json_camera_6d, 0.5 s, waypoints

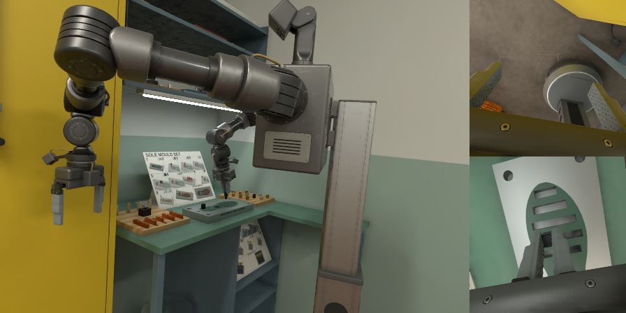R -42 173 1509, 13 92 36, 81 12 -58, 12. L -392 144 754, -8 99 9, 33 -6 94, 110. Base. Camera 409, 8 -99 -9
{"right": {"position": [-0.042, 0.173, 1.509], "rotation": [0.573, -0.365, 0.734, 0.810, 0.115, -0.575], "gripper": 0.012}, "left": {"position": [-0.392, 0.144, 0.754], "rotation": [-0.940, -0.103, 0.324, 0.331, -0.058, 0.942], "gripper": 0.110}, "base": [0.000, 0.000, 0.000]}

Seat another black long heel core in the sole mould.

{"right": {"position": [-0.092, 0.185, 1.407], "rotation": [0.573, -0.363, 0.735, 0.810, 0.114, -0.576], "gripper": 0.000}, "left": {"position": [-0.392, 0.144, 0.753], "rotation": [-0.941, -0.103, 0.324, 0.331, -0.059, 0.942], "gripper": 0.110}, "base": [0.000, 0.000, 0.000]}
